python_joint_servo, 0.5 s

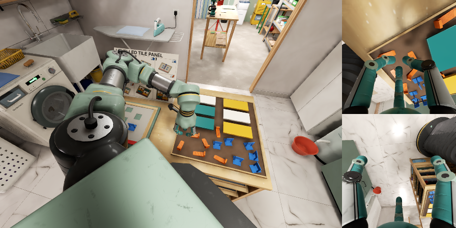R joints -8 101 12 115 -113 107 82, 345 -477 267, 0 0 -100, 0 100 0, 142, tips 0 -82 147, 71 41 147, -71 41 147. L joints 73 64 -94 130 -138 95 76, 355 286 84, 2 0 -100, 80 59 1, 19, tips 0 18 147, 15 -9 147, -15 -9 147. Torso joints 490. Base. Head 50 50. Camera 75 58 641, 42 49 -77, 76 -65 0
right.servo_j([-0.144, 1.762, 0.207, 2.002, -1.972, 1.875, 1.435])
right.gripper.move(0.142)
right.move_thumb(0.000, -0.082, 0.147)
right.move_index(0.071, 0.041, 0.147)
right.move_middle(-0.071, 0.041, 0.147)
left.servo_j([1.277, 1.111, -1.646, 2.273, -2.414, 1.661, 1.334])
left.gripper.move(0.019)
left.move_thumb(0.000, 0.018, 0.147)
left.move_index(0.015, -0.009, 0.147)
left.move_middle(-0.015, -0.009, 0.147)
torso.move(0.490)
base.move(0.000, 0.000, 0.000)
head.move(0.865, 0.870)

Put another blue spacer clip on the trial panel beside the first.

right.servo_j([-0.135, 1.759, 0.203, 2.004, -1.975, 1.881, 1.433])
left.servo_j([1.315, 0.699, -1.606, 1.969, -2.379, 1.756, 1.389])
left.move_middle(-0.015, -0.009, 0.146)
head.move(0.862, 0.870)
